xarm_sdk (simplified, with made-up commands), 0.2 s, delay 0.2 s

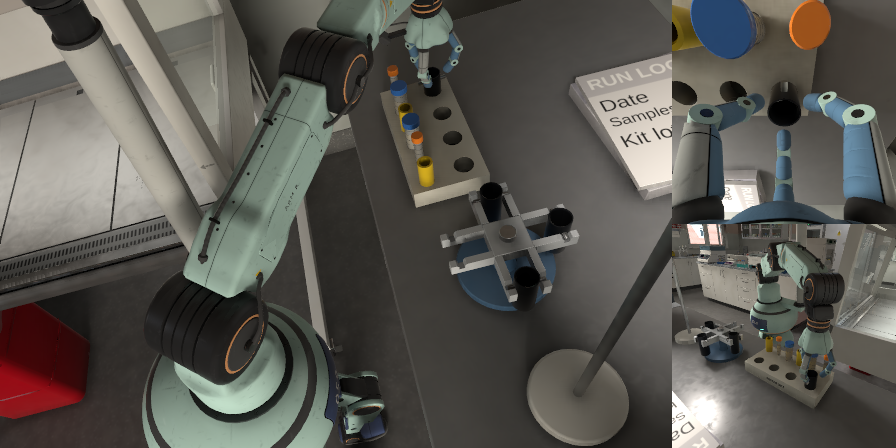R 392 569 102, 0 0 -100, 46 89 0, 48, tips 0 -32 147, 28 16 147, -28 16 146. Base. Camera 242 -296 874, -11 57 -82, 97 -13 -22
arm.set_servo_cartesian([392.3, 569.1, 101.6, -179.9, -0.1, 152.7])
arm.set_gripper_position(286)
arm.move_thumb(0.0, -32.1, 146.8)
arm.move_index(27.7, 16.1, 146.6)
arm.move_middle(-27.5, 15.7, 146.5)
base.move(0.0, 0.0, 0.0)

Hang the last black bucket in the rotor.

arm.set_servo_cartesian([392.7, 569.2, 94.7, -180.1, -0.1, 152.6])
arm.set_gripper_position(289)
arm.move_thumb(0.0, -32.0, 146.8)
arm.move_index(27.8, 16.0, 146.5)
arm.move_middle(-27.1, 16.3, 146.4)
